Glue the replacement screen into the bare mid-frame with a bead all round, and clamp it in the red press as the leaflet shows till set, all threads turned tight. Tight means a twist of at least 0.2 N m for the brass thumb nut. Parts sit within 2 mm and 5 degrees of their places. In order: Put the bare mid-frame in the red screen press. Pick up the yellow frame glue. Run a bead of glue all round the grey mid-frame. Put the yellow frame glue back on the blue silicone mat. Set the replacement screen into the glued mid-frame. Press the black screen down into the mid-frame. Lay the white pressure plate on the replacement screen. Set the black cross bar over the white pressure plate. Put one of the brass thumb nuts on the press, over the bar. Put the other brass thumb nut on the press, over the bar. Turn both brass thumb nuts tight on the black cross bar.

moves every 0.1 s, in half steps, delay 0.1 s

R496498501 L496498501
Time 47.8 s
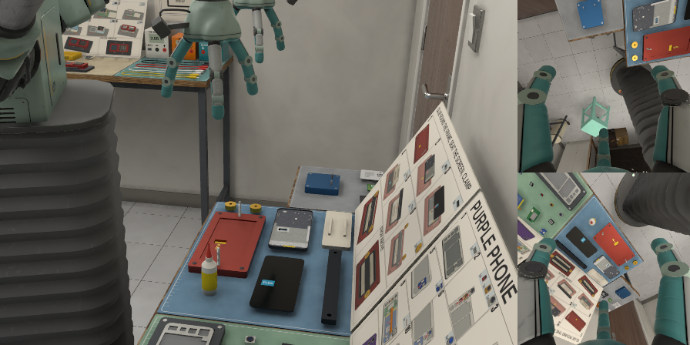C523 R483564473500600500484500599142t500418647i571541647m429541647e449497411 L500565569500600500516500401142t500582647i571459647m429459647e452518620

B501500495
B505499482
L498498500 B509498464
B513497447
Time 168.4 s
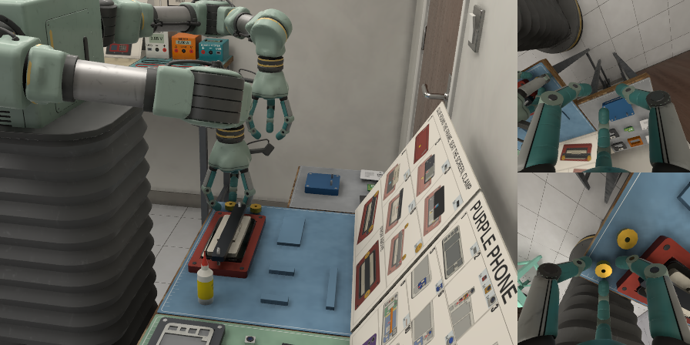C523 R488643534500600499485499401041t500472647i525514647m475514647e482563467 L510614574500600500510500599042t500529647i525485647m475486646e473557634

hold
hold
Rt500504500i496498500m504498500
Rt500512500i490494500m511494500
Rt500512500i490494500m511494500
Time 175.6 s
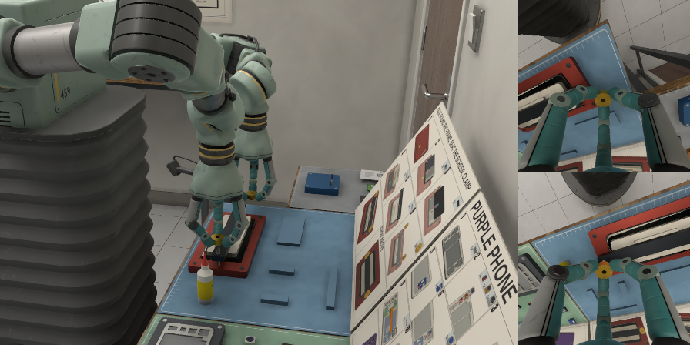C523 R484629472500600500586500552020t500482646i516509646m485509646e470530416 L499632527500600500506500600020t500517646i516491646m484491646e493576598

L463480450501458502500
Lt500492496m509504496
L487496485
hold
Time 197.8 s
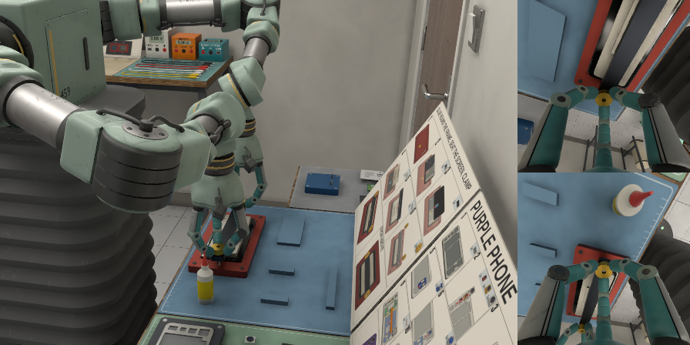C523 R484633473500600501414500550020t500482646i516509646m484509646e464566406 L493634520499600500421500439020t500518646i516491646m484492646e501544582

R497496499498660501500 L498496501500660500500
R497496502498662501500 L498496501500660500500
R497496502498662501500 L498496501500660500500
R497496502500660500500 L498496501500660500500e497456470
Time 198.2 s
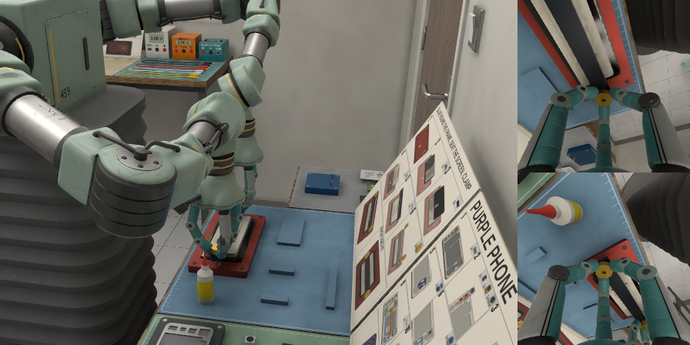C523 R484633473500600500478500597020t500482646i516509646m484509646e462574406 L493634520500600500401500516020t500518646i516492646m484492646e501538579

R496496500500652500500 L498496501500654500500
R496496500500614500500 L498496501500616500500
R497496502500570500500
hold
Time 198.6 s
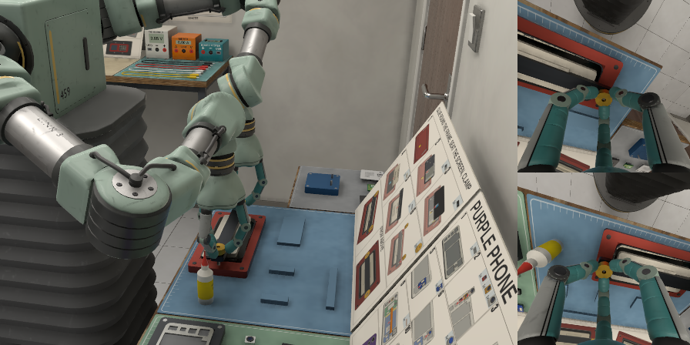C523 R484633472500600500548500588020t500483646i516509646m484509646e460582408 L493634520500600501437499578020t500518646i516492646m484492646e501532575

hold
hold
hold
R498496501500482500500t500506497i492496496m507495496 L498496501499482498500t500493497i493505496m508504496
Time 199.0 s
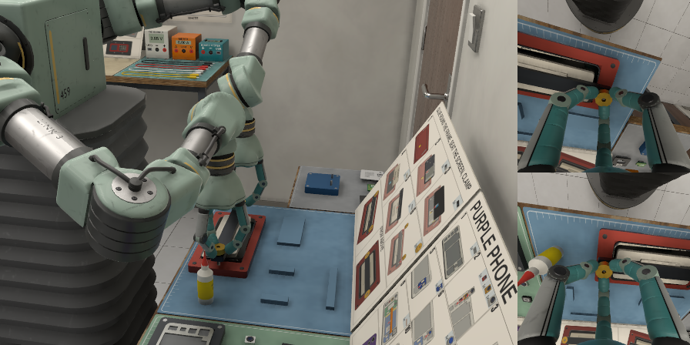C523 R484633473500600500555500583020t500482646i516509646m484509646e459583408 L493634520500600501444499583020t500518646i516492646m484492646e501531574

R498496501500458500500t500502499i497499499m502498499 L498496501499458498500t500498499i498502499m503501499
R498496501500418500500t500499500i501500500m499500500 L498496501499418498500t500501500i501500500m499500500
R497496499500384500500t500498500i502501500m499501500 L498496501500384500500t500502500i501498500m498499500
R497498499500360500500t500497500i504501500m498502500 L498498501500360500500t500503500i502497500m496499500
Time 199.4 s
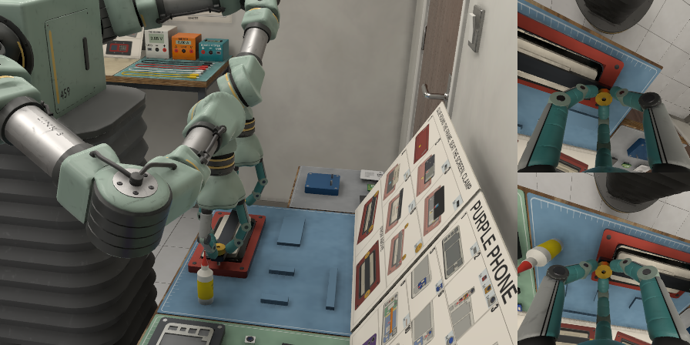C523 R484633473500600500535500594023t500481647i516510646m482509646e460582408 L493633520500600500427500568023t500520647i518492647m484491646e501532575

R497498499500348500500t500496500i504501500m497503500 L498498501500348500500t500504500i503497500m496499500
R498498501500344500500m498502500 L497498502500344500500i502498500m497499500
R498498501500342500500 L497498502500342500500
R498498501500342500500t500499500i501501500m499500500 L497498502500342500500i501499500m499499500
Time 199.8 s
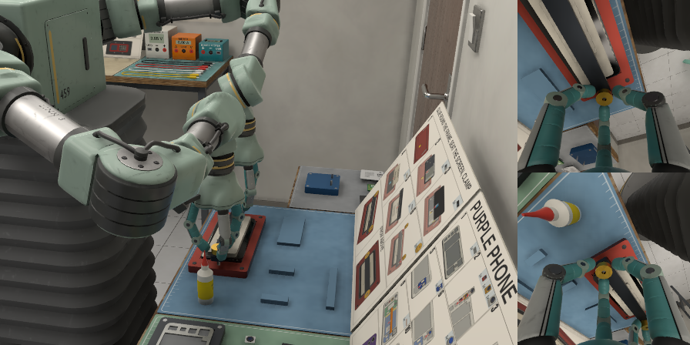C523 R484633473500600500461500592030t500477647i520511646m480512646e462574406 L494633520500600500400500499031t500524647i520489647m480489646e501537578

R498498501500342500500m499500500 L498498501500342500500
R498496501500342500500 L498498501500340500500
R498496501500342500500 L498498501499340498500m500499500
R498496501500340500500 L498498501499340498500
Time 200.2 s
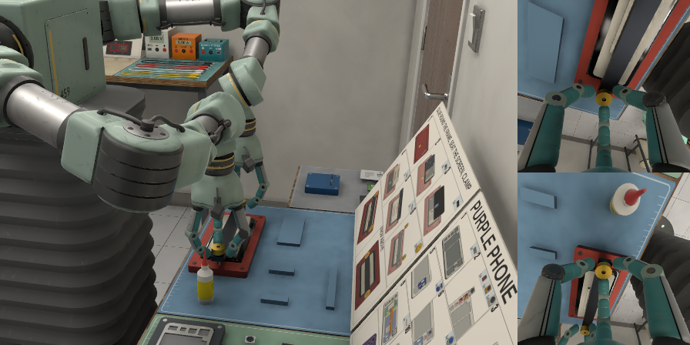C523 R484633473500600500407500536032t500476647i521512646m479512646e464566406 L493633520499600500432500427032t500524647i521488647m479489647e501544582

R498498501500340500500 L497500502500342500500
R497498499500340500500 L498500501500342500500
R497498499500342500500 L498498501500342500500
R497498499500342500500 L497498499502340499500
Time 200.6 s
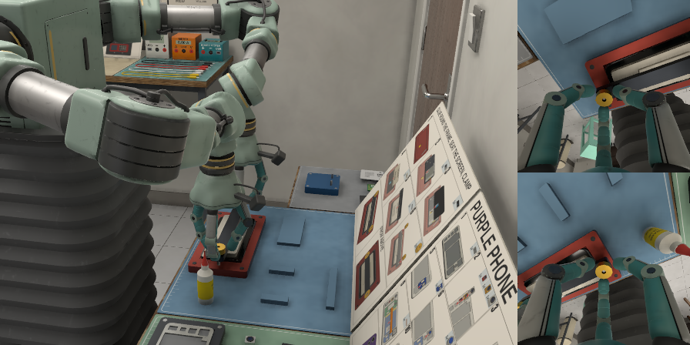C523 R484633473500600500410500456032t500476647i521512646m479512646e466558407 L493634520499600500506500400032t500524647i521488647m479488647e501551586

R498498501500342500500 L497498499502340499500
R498496501500340500500 L496498500500340500500
R498496501500340500500 L497498502500342500500
R497496499500340500500 L497498502500342500500e492546509
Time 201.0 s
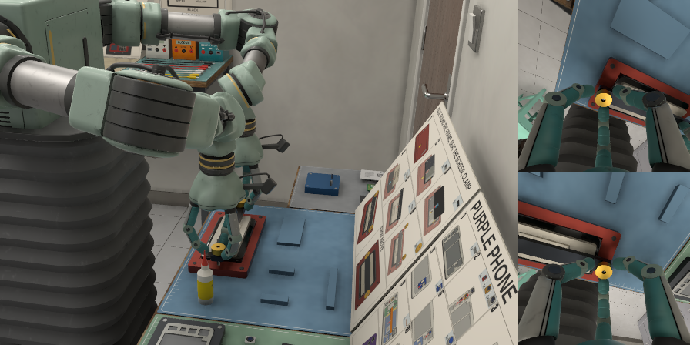C523 R484634473500600500469500405032t500476647i521512646m479512646e468551409 L493633520500600500577500436032t500524647i521488647m479488647e500558588

R497498499500342500500 L498498501500342500500
R497498499500342500500 L498498501502340499500
R497498499500342500500 L497498499500340500500
R498498501500342500500 L497498499500340500500
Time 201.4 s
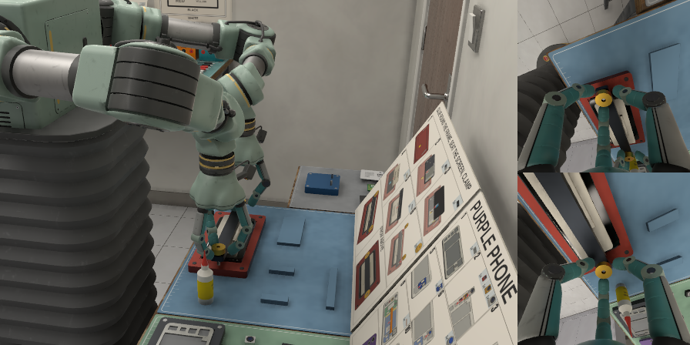C523 R484633473500600500548500412032t500476647i521512646m479512646e469544411 L493634520500600500599500511032t500524647i521488647m479488647e499565589

R498498501498340501500 L497498499500342500500
R498496501500340500500e510454529 L498498501500342500500
R498496501500340500500 L498498501502342499500
R498496501500342500500 L498498501502340499500
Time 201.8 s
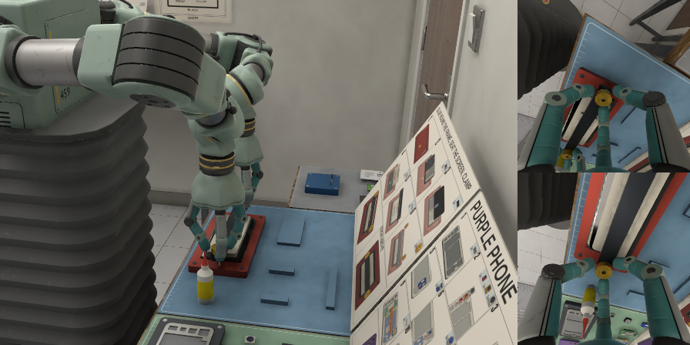C523 R484633473500600500597500474032t500476647i521512646m479512646e470538415 L493634520500600500561500579032t500524647i521488647m479488647e497573590

R497498499500348500500 L497498499502348499500
R497498499500386500500 L497498499500386500500
R497498499500430500500 L497498499500430500500
hold
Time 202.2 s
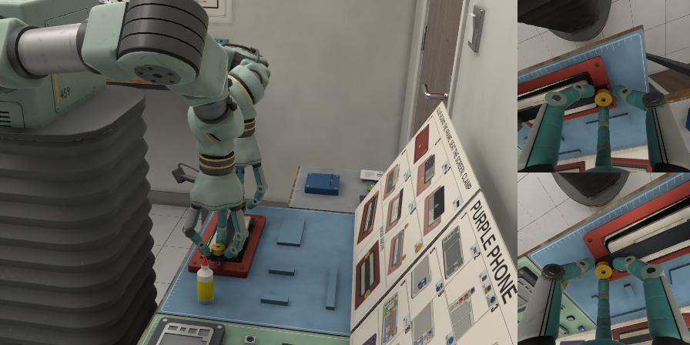C523 R484633473500600500590500544032t500476647i521512646m479512646e471531419 L493634520500600500493500600032t500524647i521488647m479488647e494581589

hold
hold
hold
R497498499500504500500t500504500i497498500m503498500 L498498501499504498500t500495500i496502500m503502500
R497498499500510500500t500505500i491495500m509495500 L498496501499510498500i491505500m509505500
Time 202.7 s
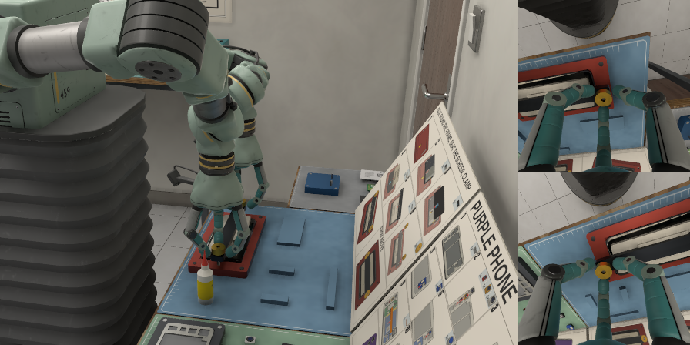C523 R484633473500600500585500552032t500476647i521512646m479512646e471531419 L493634520500600500484500599032t500524647i521488647m479488647e494582589

R497498499500520500500t500505500m506497500 L498496501499520498500t500495500i495502500m504502500
R497498499500534500500t500505500i496497500m505497500 L498496501500534500500t500495500m505503500
R497498499500568500500t500501500i498499499m502499499 L498498501500568500500t500498500i497502499m502501499
R497498499500606500500t500503498i493497497m506496497 L497498499500606500500t500496498i493505497m507504497
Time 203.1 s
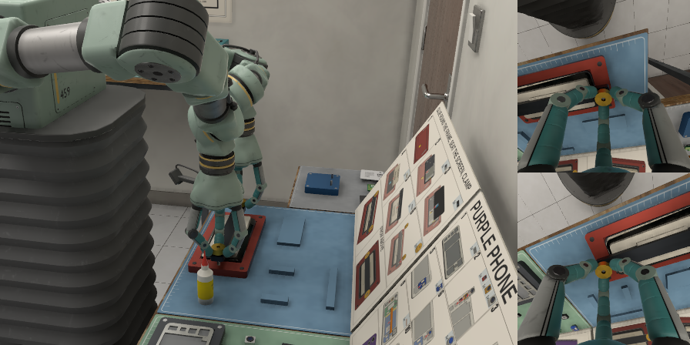C523 R484633473500600500589500545022t500481647i517509648m484510647e471531419 L493633520501600500492500600023t500519647i517489648m483490647e494582589

R497500499500636500500t500506496i488495494m510493494 L497498499500636500500t500494496i489509494m511506494
R497498499500652500500t500506497i489496495m508492495 L498498501500652500500t500491496i487510493m513506494
R497498499500656500500t500507497i489496495m508491495 L498496501500656500500
R496496500500660500500t500506498i490497496m507492496 L498496501500658500500
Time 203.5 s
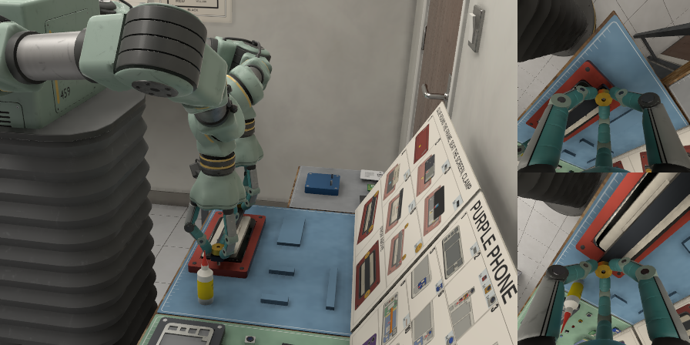C523 R485634473500600500599500489020t500481646i516508647m485511647e471535416 L493634520500600500548500588020t500518646i516490647m485492647e496576590

R496498500500660500500t500507497i489496495m508491495 L498496501500658500500t500492496i489510494
R497496502500660500500t500506498i490497496m506492496 L498496501500660500500
R498498501500660500500i490498496m506491496 L498496501500660500500
R498496501500660500500t500507497i488498495m507490496 L498496501500660500500i490511494m513504494
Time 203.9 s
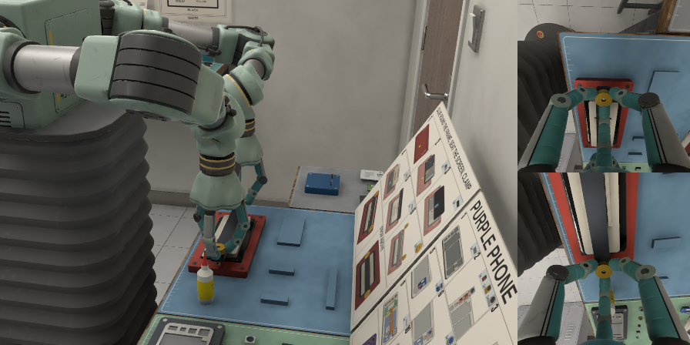C523 R484634472499600500561500421020t500481646i516507647m486511647e469542412 L493634520500600500597500526020t500518646i515489647m484492647e498568590

R499498498500662500500t500506498i488500496m507493497 L500496500500660500500i491512494m515502494
R497498499500656500500i488501496m507490496 L497496499500656500500t500493497i493510495m514499495
R496498500500632500500t500506497i486504495m507487494 L498496501500630500500t500493497i493513494m516496494
R497498502500486500500t500508496i485504495m507485494 L498496501500486500500i493515494m517495494
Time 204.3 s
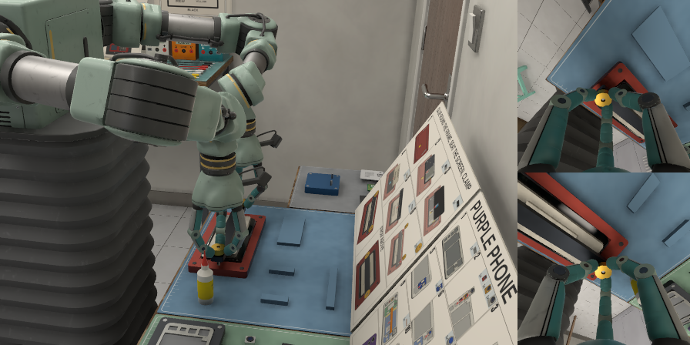C523 R485633472500600501484500401020t500482647i517504646m486512647e468549409 L493634519500600500585500448019t500517646i513487647m483497646e500560588

Rt500510495i488500495m504484494 L498498501i494516493
Ri490500496m504484495 Li493517494m516495495
Rt500510496
Ri493496496
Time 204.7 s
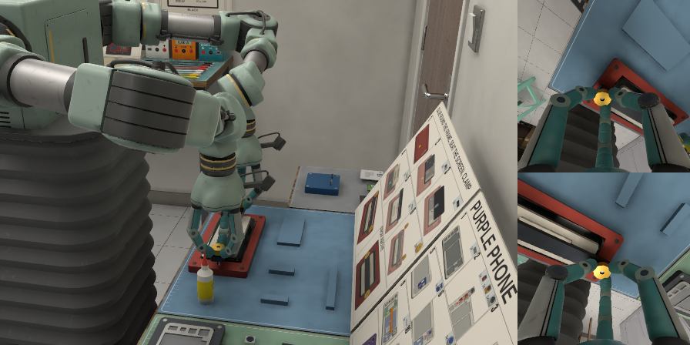C523 R485633472500600500482500402020t500480647i512510646m486511647e468549409 L493634519499600500585500447019t500517646i516490647m485494646e500560588

Rt500512495i491494495m509484493 Lt500492497i487515492m515499494
R496496505500500500500t500518491i484489490m516480487 L499496507502502499500t500490496i483516489m518501492
R494496506499506498500t500521489i480487487m519478484 L500496509501508497500i484515490
R492496507499516498500 L501496511501518497500i485515490m516501492
